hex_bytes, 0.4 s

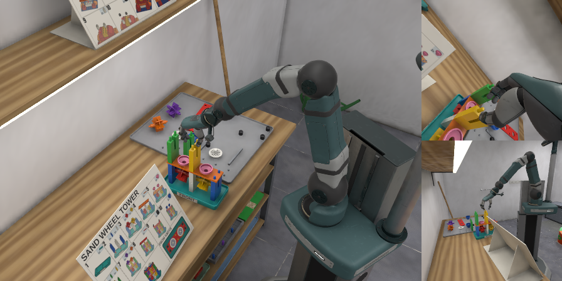R -33 1055 1199, 1 99 14, -88 -6 48, 33, tips 15 23 125, 21 70 125, 4 71 125. Base. Camera 1332, 2 66 75, 100 -3 0

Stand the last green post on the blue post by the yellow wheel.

6F7B097C085D84887DA8D800800800800800800800800800800800800
